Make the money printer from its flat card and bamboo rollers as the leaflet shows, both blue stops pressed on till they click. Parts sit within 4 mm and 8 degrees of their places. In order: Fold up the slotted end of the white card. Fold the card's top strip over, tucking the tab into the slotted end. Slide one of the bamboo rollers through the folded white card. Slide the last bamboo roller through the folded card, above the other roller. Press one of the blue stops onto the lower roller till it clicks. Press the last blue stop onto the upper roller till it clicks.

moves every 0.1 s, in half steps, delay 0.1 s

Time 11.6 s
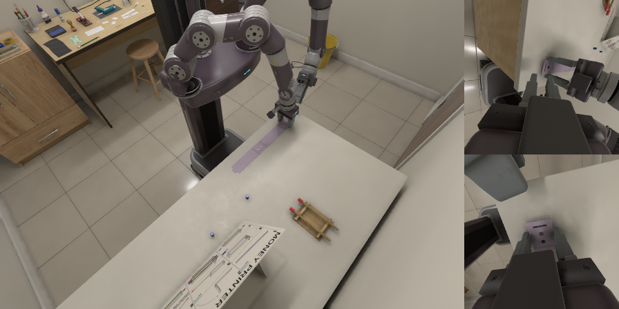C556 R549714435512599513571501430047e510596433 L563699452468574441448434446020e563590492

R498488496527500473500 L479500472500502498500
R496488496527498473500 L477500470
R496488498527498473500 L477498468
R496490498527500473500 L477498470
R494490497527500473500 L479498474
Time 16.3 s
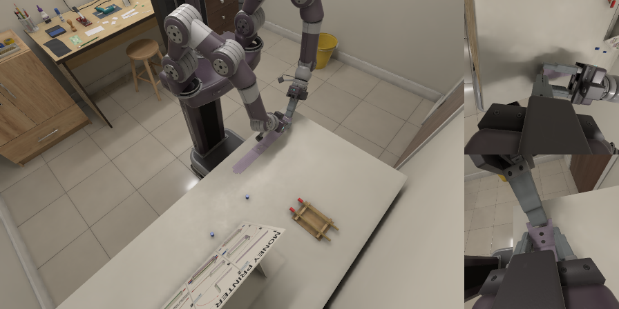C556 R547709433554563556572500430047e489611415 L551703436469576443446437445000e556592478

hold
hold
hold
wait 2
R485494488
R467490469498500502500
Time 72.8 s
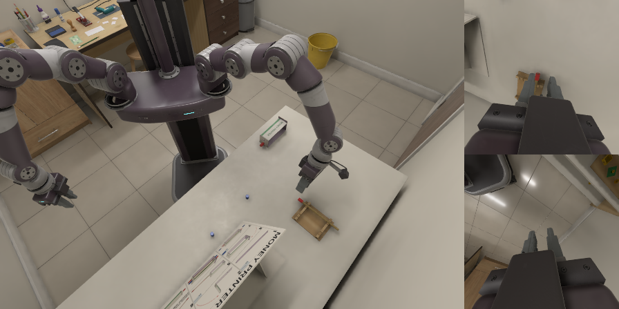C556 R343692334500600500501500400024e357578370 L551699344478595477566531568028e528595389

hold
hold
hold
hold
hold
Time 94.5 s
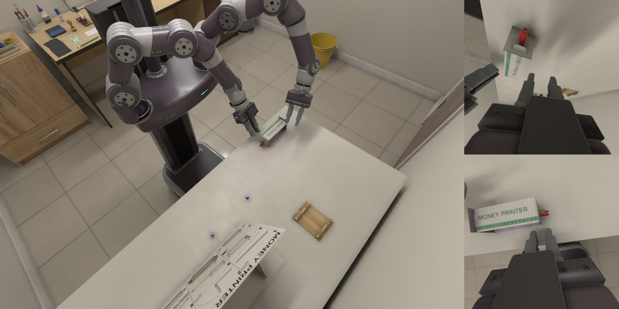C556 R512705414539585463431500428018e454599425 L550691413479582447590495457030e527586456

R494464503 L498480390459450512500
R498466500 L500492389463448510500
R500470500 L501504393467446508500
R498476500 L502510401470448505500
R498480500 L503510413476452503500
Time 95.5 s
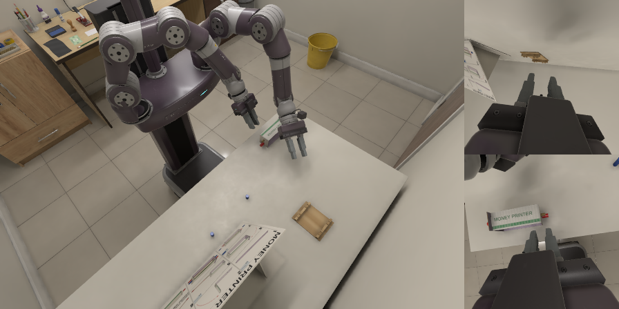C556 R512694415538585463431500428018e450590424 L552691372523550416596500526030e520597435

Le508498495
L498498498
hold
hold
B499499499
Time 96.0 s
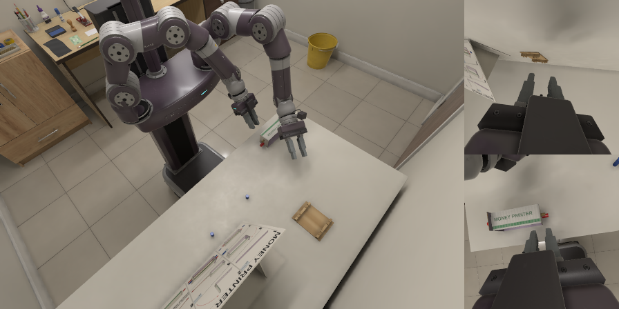C556 R512694415538585463431500428018e450589424 L552691372523550417596500527030e520597435

B493494490
B482484474
B470475457
B461468446
B459467443
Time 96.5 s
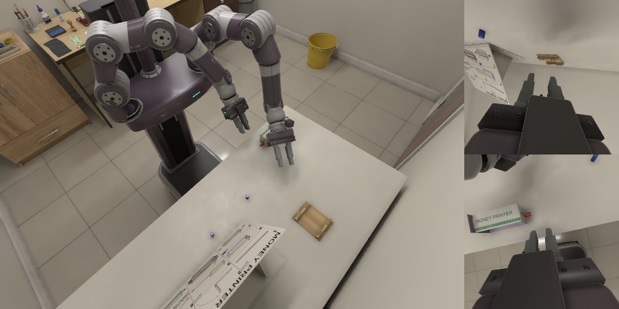C556 R497694408535585460425500434018e439589423 L533691361516550415598500518030e509597428

B463469449
B473477462
B486488479
hold
hold
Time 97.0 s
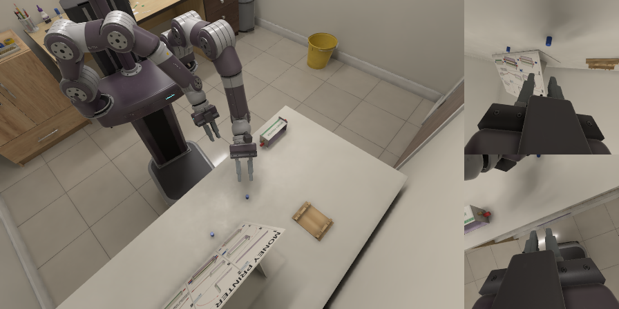C556 R470693399530585456417501445018e413590422 L500690348504550413600499505030e484597417

hold
hold
hold
hold
hold
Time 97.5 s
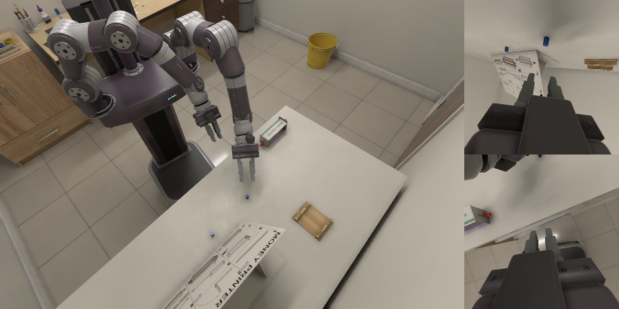C556 R472694399529585456417500445018e413589422 L501691348504550413600500505030e484597417

hold
hold
hold
L496510502
L498526502
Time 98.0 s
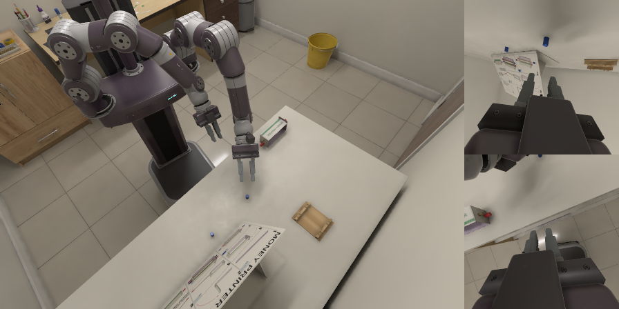C556 R472694399529585456417500445018e413589422 L501691348504550413600500505030e484597417

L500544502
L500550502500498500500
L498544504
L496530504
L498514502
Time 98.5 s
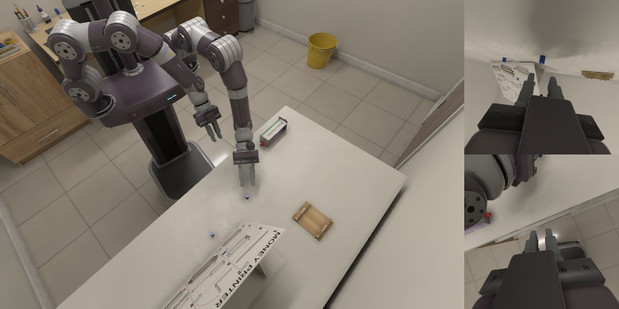C556 R472694399529585456417500445018e413589422 L502702349504550414600500505030e487606414

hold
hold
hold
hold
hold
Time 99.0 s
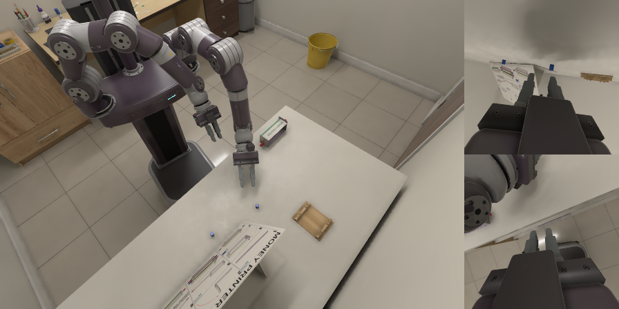C556 R472694399529585456417500445018e413589422 L502703349505550414600500505030e487608414

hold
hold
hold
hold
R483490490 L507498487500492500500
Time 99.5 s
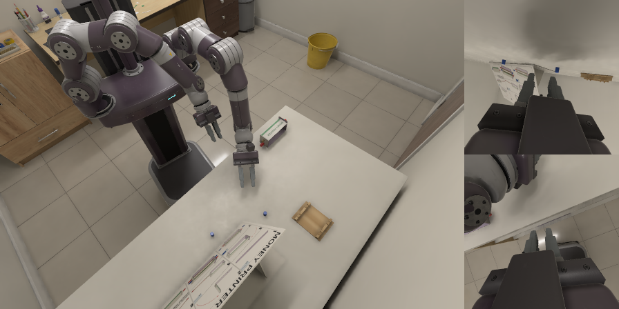C556 R472694399529585456417500445018e413589422 L502703349505550414600500505030e487608414

R465482478 L515498472500482500500
R446472466 L523498455500474500500
R435466459 L529500447500468498500
R444470464 L525498455500472498500
R459480476 L517498470500478500500
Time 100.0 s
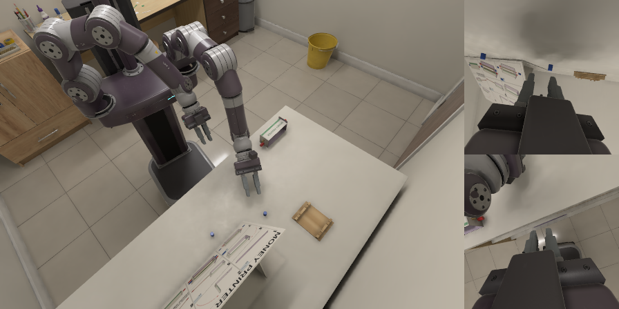C556 R460688391530585456417501444018e403582417 L508704338523550416597500526030e481611408

R479490488 L510498485
hold
R498498500
hold
hold
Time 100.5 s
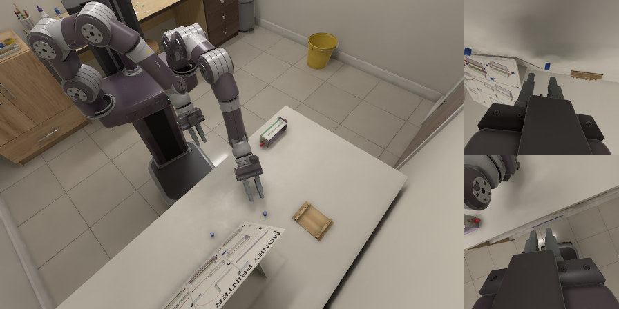C556 R457686390529585456417500445018e401580417 L510704336527550417595501531030e480611407

hold
hold
L513496489500516500500
L526496475500530500500
L531498475500536500500
L528498481500534500500
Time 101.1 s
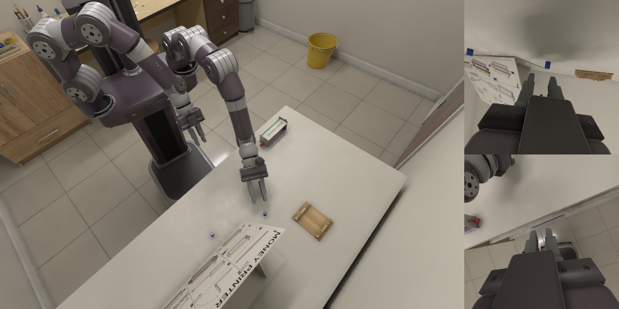C556 R457686390529585456417500445018e401580417 L513703333516550415598500518030e483613409

L517498490500522500500
hold
L498496500
hold
hold
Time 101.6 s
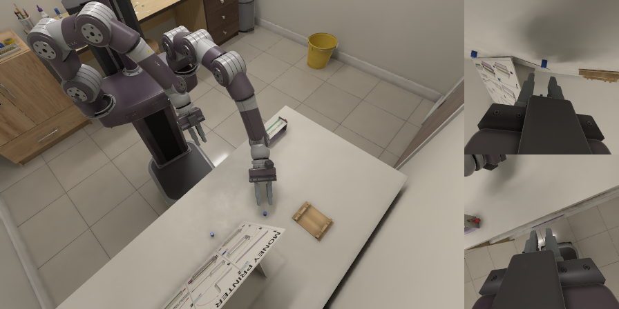C556 R457686390529585456417500445018e401580417 L516703331504550413600500505030e489617411

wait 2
L499506492
L500514484
L500520480
L500518480
L500516482
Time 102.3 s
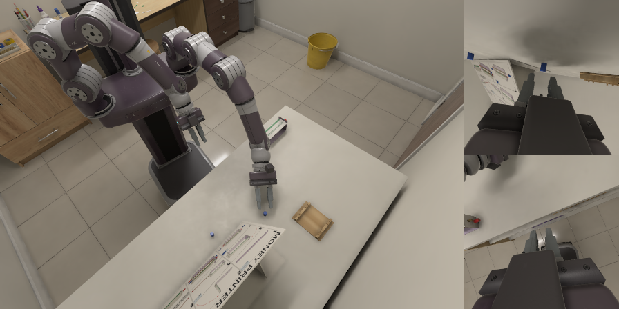C556 R457686390529585456417500445018e401580417 L517706328504550413600501505030e489622410

L499514486
L499508492
hold
hold
hold
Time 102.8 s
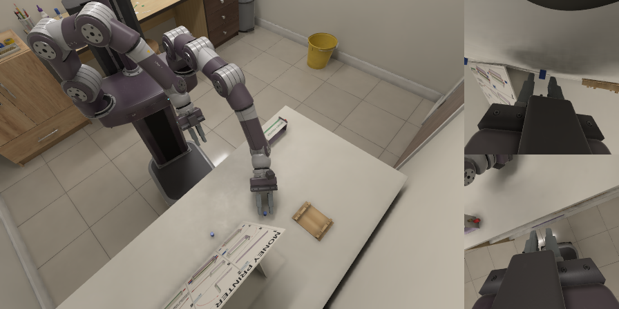C556 R457686390529585456417500445018e401580417 L517710325504550413600501505030e488627409

L498496502500500498470
hold
L498498500
hold
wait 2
L496480500
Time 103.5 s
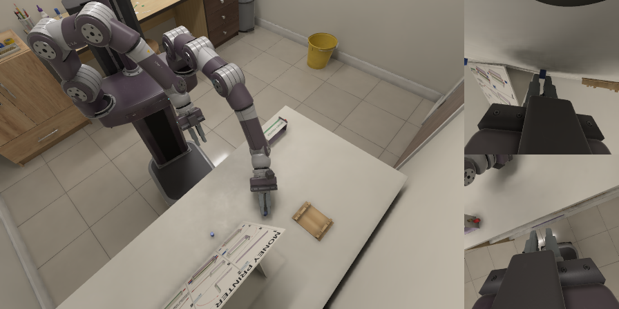C556 R457686390529585456417500445018e401580417 L517710325505550413600500505012e488626409

L496462502500502498500
L491452513500516484500
L485460526501532468500
L481476532500542458500
L480490534499546454500
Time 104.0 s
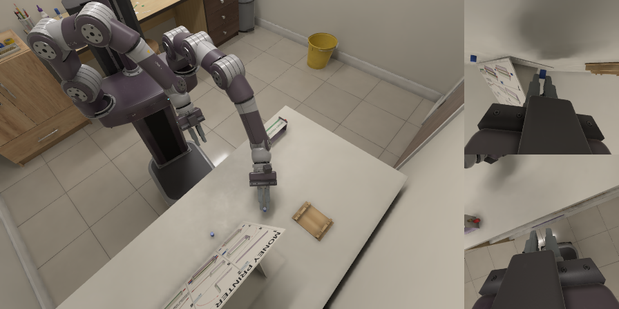C556 R457686390529585456417500445018e401580417 L516702327501550413599488495012e488618410

L478498537501548454500
L478498539501548454500
L478500539499548454500
L478500539499548452500
L480500536499546452500
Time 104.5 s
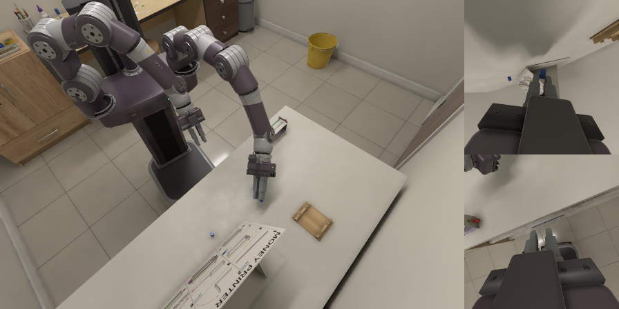C556 R457686390529585456417500445018e401580417 L511701336487552416576451457012e492614414

L480500538501546452500
L480502538501548454500
L480502538501548454500
L482502538501548452500
L482500540501546452500
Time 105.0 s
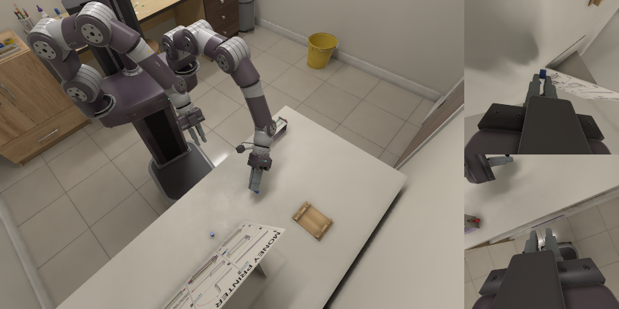C556 R457686390529585456417500445018e401580417 L506702346477560424526428435012e492609418

L482500538501546454500
L484500536499544456500
L487502530500536466500
L490500521501524476500
L493500511501514486500
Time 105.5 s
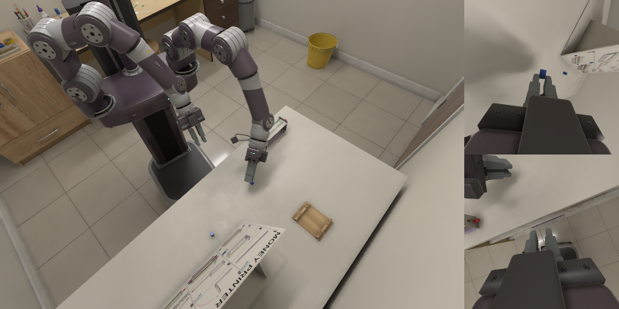C556 R457686390529585456417500445018e401580417 L502702355475570433471429436012e491603420

hold
hold
hold
B500503501
B502511505
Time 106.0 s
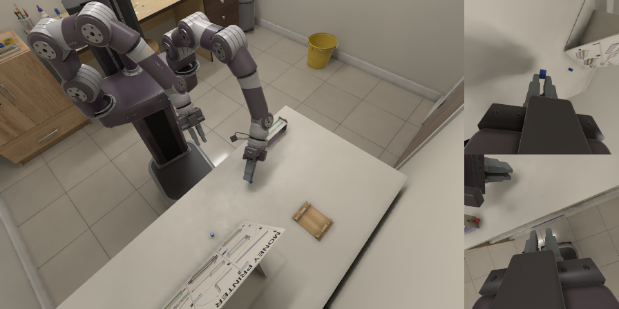C556 R457686390529585456417500445018e401580417 L502703357475572435463431438012e490602420

B504523511
B506536517
B507547521
B509555525
B510561528
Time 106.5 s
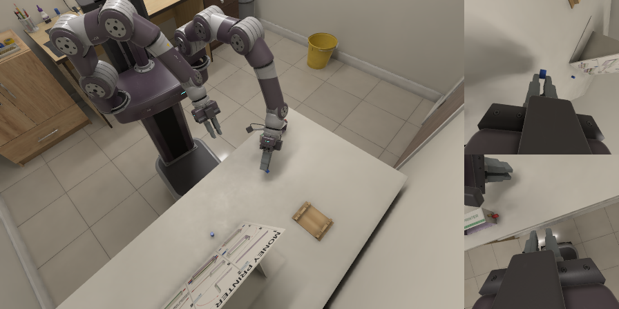C556 R476687400532585458420500440018e415581423 L522703370479572434467431436012e505603431

B510565530
B510567530
B509565530
B509561528
B508554525
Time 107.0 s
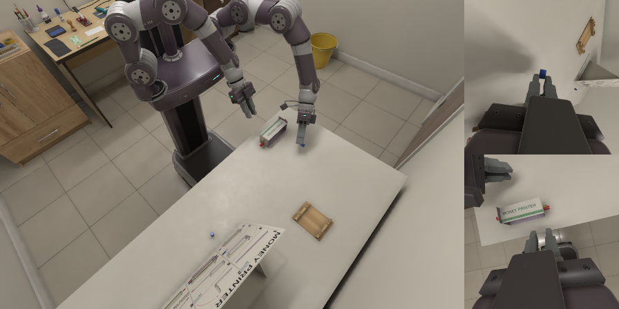C556 R512687426536585461427500432018e448580441 L561703400486572432474431433012e536602458

B507546521
B506535516
L494496499 B504522511
B502510505
hold
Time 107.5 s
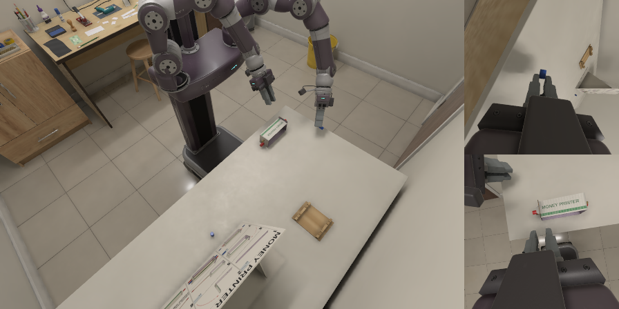C556 R531687442538585463431500428018e469580455 L582703419490572431478431431012e556602478

hold
hold
hold
hold
hold
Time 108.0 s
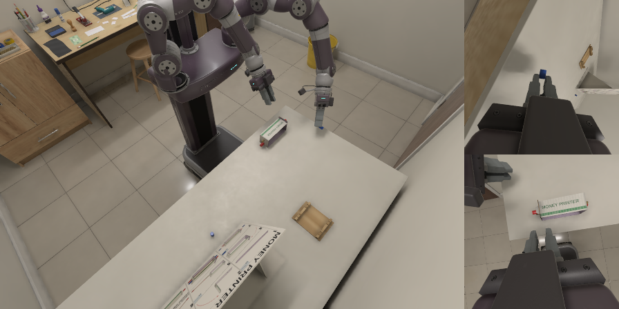C556 R531686441538585463431500428018e470581455 L581703419490572431478431431012e556602479

hold
R491502487506510499482 L488496505499514492500
R485506473514524501500 L479494510496528484500
R482510460522538500500 L472490517493544477500
R477514450526546499500 L466490520493554471500
